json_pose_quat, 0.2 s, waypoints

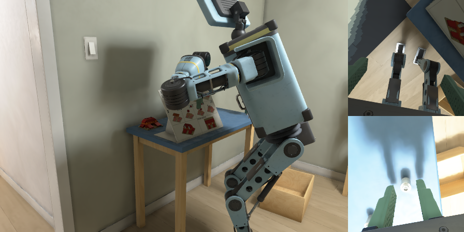R -27 -609 28, 1 0 -100, -54 -84 0, 31. L 279 107 228, 0 0 -100, 0 -100 0, 110. Base. Camera 193 1333 492, 16 -95 -26, -99 -17 1
{"right": {"position": [-0.027, -0.609, 0.028], "rotation": [0.000, -0.959, 0.282, -0.004], "gripper": 0.031}, "left": {"position": [0.279, 0.107, 0.228], "rotation": [0.001, 1.000, 0.000, -0.001], "gripper": 0.110}, "base": [0.000, 0.000, 0.000]}

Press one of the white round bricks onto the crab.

{"right": {"position": [-0.027, -0.609, 0.021], "rotation": [0.000, -0.959, 0.283, -0.004]}, "left": {"position": [0.280, 0.107, 0.228]}}
